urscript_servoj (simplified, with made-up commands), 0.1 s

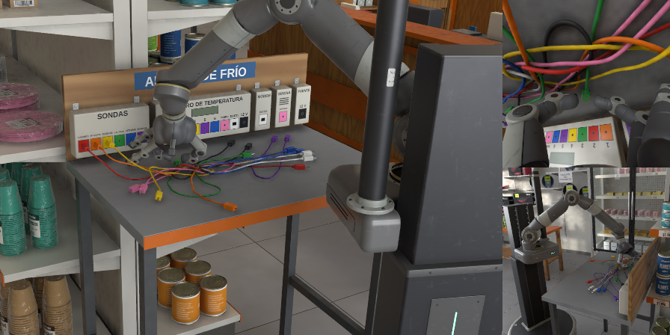R joints -51 47 1 87 -56 46 -4, 584 462 19, 49 -9 -87, 23 97 3, 23, tips 0 -24 158, 30 123 158, 0 22 160, -30 125 157. Torso joints 728. Camera -1175 636 687, 91 -20 -36, -20 -98 4
servoj([-0.8829, 0.8144, 0.0199, 1.5157, -0.9853, 0.8110, -0.0739])
rq_move(216)
set_thumb([0.000, -0.024, 0.158])
set_index([0.030, 0.123, 0.158])
set_middle([0.000, 0.022, 0.160])
set_ring([-0.030, 0.125, 0.157])
set_torso([0.728])

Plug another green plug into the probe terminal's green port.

servoj([-0.8869, 0.8317, 0.0139, 1.5153, -0.9904, 0.7920, -0.0524])
rq_move(217)
set_thumb([0.000, -0.025, 0.158])
set_index([0.030, 0.125, 0.157])
